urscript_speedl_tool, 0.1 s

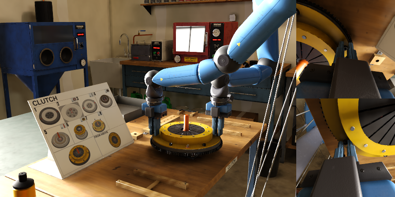R 285 443 1260, 0 100 0, -83 0 55, 12. L 22 441 1264, 1 100 0, -84 0 54, 12. Base. Camera 1343, 0 23 97, 100 1 0

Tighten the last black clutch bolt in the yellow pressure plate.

speedl(in_tool([0.002, -0.021, 0.000, -0.01, 0.00, 2.05]), a=5) # right
rq_move(255) # right
speedl(in_tool([-0.010, 0.010, 0.001, 0.02, 0.00, 2.03]), a=5) # left
rq_move(255) # left
set_base([0.000, 0.000, 0.00])
